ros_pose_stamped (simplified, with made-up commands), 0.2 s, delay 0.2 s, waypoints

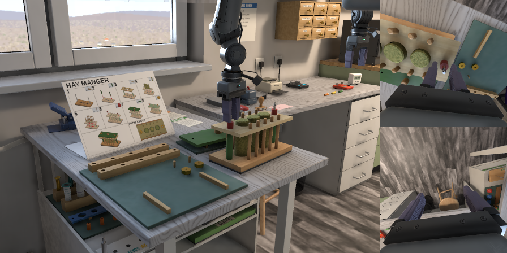R 254 -299 1042, 0 0 -100, 0 100 0, 94. L 239 440 927, 1 -1 -100, -19 98 -1, 32. Base. Camera -606 1207 1253, 78 -55 -30, -58 -81 0
right_pose: {position: {x: 0.2538, y: -0.2986, z: 1.0423}, orientation: {x: 0.000, y: -1.000, z: 0.000, w: 0.000}}
right_gripper: {position: 0.0940}
left_pose: {position: {x: 0.2392, y: 0.4397, z: 0.9266}, orientation: {x: -0.097, y: 0.995, z: -0.005, w: 0.002}}
left_gripper: {position: 0.0316}
base: {forward: 0.0000, left: 0.0000, turn_left: 0.000}

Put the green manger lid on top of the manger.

right_pose: {position: {x: 0.2539, y: -0.2987, z: 1.0423}, orientation: {x: 0.000, y: -1.000, z: 0.000, w: 0.000}}
left_pose: {position: {x: 0.2440, y: 0.4378, z: 0.9555}, orientation: {x: -0.097, y: 0.995, z: -0.006, w: 0.001}}
left_gripper: {position: 0.0516}
base: {forward: 0.0001, left: -0.0002, turn_left: 0.000}
